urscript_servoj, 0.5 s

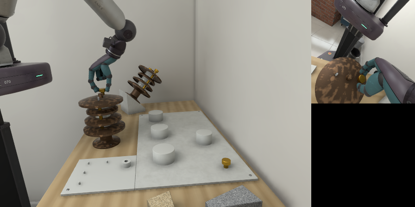R joints -1 48 40 102 -8 71 -140, 329 205 1033, 0 0 -100, -100 -5 0, 29, tips 15 24 124, 24 69 125, 6 69 125, -10 40 66, -22 40 59. Torso joints 834. Base. Camera 771 -494 1197, -29 91 -28, 95 29 -5
servoj([-0.0138, 0.8326, 0.6944, 1.7790, -0.1464, 1.2340, -2.4362])
rq_move(177)
set_thumb([0.015, 0.024, 0.124])
set_index([0.024, 0.069, 0.125])
set_middle([0.006, 0.069, 0.125])
set_ring([-0.010, 0.040, 0.066])
set_little([-0.022, 0.040, 0.059])
set_torso([0.834])
set_base([0.000, 0.000, 0.0000])

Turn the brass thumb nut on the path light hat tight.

servoj([-0.0485, 0.8480, 0.7054, 1.7555, -0.2082, 1.2878, -2.4937])
rq_move(188)
set_thumb([0.015, 0.027, 0.124])
set_index([0.024, 0.065, 0.125])
set_middle([0.006, 0.065, 0.125])
set_ring([-0.010, 0.041, 0.065])
set_little([-0.022, 0.040, 0.060])
set_base([0.000, 0.000, 0.0004])
